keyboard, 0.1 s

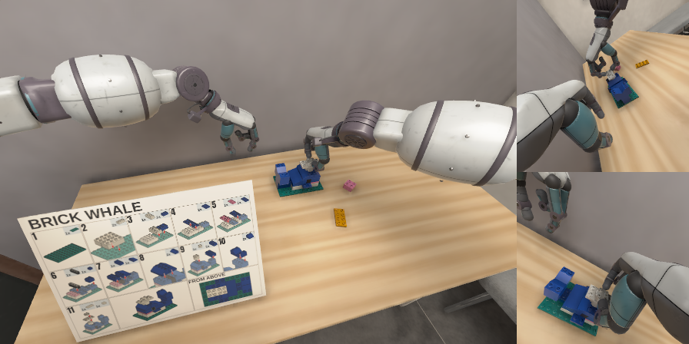R 179 494 522, -5 100 1, -20 -2 98, 12, tips 24 34 134, 27 79 136, 9 56 79. L -56 457 547, 1 100 1, -97 1 -24, 21, tips 21 -29 153, 23 -87 154, 9 -54 93. Base. Head 11 46. Camera 594, 0 72 69, 100 0 0

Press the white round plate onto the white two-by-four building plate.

R> f3 x12 L> x1
